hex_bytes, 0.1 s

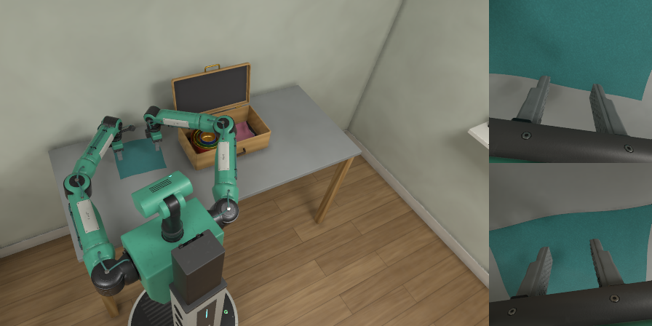R -317 1431 1348, -1 100 0, 42 0 -91, 44. L -490 1435 1269, 1 100 0, 42 0 -91, 47. Base. Camera 2293, 8 75 66, 99 -11 0

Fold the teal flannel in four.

80A8028778008008009908007F888580080080093A800800800
